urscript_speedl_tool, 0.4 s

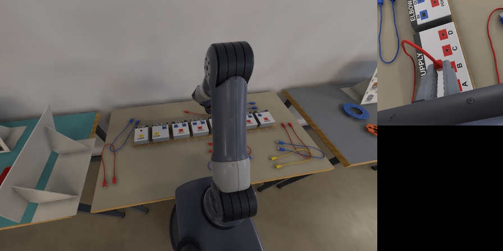R 192 629 534, 60 79 10, 17 0 -99, 12. Base. Head -10 54. Camera 770, 0 81 59, 100 0 0

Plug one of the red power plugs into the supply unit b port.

speedl(in_tool([-0.042, 0.028, 0.070, 0.00, 0.01, 0.02]), a=5)
rq_move(255)
set_base([0.000, 0.000, 0.000])
set_head([0.00, 0.00])
